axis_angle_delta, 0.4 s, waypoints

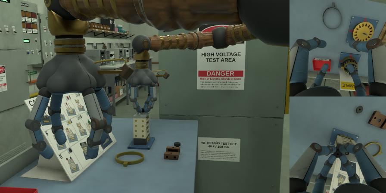R 730 -180 993, 0 0 -100, 23 97 0, 21, tips 0 -20 177, 20 -1 178, 0 20 177, -20 0 177. L 539 541 1079, 0 0 -100, -93 37 0, 99, tips 0 59 179, 60 0 179, 0 -59 179, -59 0 179. Camera 154 1022 1274, 42 -89 -17, -91 -42 -2

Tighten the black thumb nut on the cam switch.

right position: 0.1 0.1 0.1; rotation: 0.01 0.00 -1.00 43.2; gripper: 0.6; thumb: 0.0 1.0 -0.5; index: -1.8 0.4 -1.0; middle: -0.2 -1.6 -0.8; ring: 1.5 -0.1 -0.9
left position: 0.0 0.0 0.0; gripper: 9.9; thumb: 0.0 0.0 0.0; index: 0.0 0.0 0.0; middle: 0.0 0.0 0.0; ring: 0.0 0.0 0.0
